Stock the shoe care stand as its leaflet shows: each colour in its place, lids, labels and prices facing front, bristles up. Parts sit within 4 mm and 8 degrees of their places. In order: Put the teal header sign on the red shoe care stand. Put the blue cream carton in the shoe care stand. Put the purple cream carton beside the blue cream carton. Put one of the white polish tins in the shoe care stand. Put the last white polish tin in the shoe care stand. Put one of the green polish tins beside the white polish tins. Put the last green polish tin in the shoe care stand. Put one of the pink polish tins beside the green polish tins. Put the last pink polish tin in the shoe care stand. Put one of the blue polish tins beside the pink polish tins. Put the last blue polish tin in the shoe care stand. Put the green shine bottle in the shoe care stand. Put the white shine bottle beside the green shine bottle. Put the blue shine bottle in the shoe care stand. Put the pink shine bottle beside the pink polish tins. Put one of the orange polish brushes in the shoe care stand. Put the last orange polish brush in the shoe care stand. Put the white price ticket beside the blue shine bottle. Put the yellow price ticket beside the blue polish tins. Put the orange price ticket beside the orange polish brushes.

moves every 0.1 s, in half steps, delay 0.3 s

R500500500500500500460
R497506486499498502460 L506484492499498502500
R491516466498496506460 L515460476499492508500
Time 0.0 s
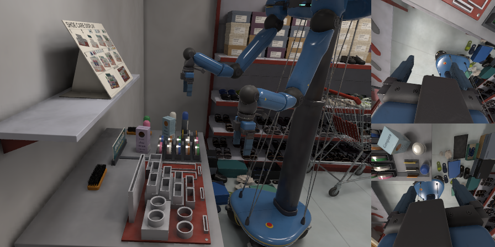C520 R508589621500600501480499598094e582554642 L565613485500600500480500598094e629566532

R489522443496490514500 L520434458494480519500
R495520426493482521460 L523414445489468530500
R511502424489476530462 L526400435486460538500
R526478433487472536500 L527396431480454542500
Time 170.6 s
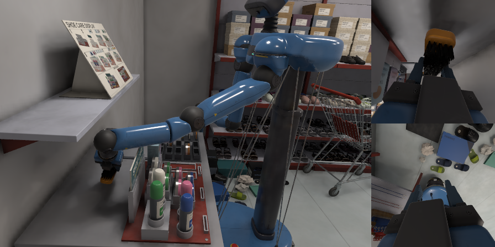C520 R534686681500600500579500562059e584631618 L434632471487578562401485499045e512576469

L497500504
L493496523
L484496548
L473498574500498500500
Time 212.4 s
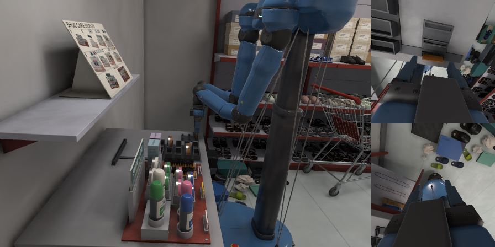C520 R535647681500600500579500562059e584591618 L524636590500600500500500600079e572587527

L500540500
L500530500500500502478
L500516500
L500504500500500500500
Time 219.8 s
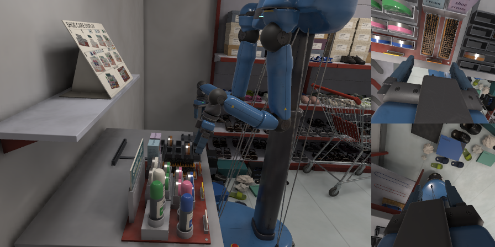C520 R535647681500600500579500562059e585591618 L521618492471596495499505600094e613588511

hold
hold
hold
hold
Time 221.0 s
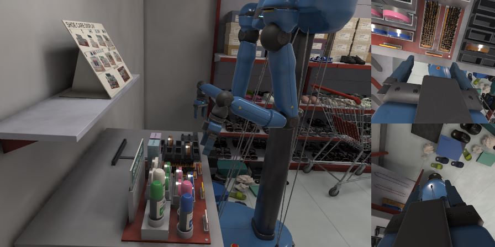C520 R535647681500600500579500562059e585591618 L527619494471596495499505600094e619585512

hold
hold
hold
hold
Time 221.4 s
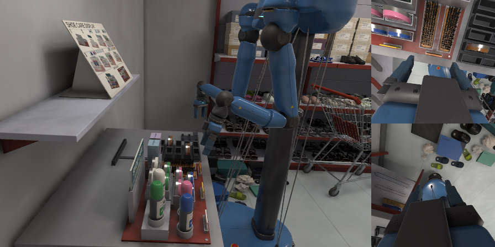C520 R535647681500600500579500562059e585591618 L527619494471596495499505600094e619585512

done
